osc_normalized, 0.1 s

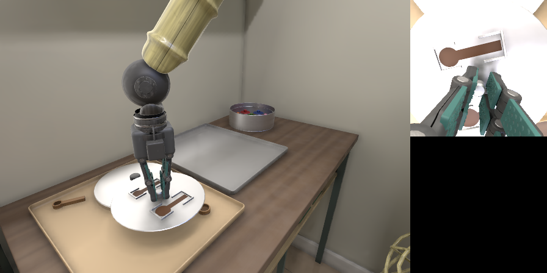R 784 -62 97, 0 1 -100, -93 -37 0, 14. Base. Camera 651 366 408, 6 -92 -40, -100 -6 -1

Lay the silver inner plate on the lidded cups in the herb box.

[-0.057, -0.134, 0.017, 0.000, 0.000, 0.000, 1.00, 0.000, 0.000, 0.000]
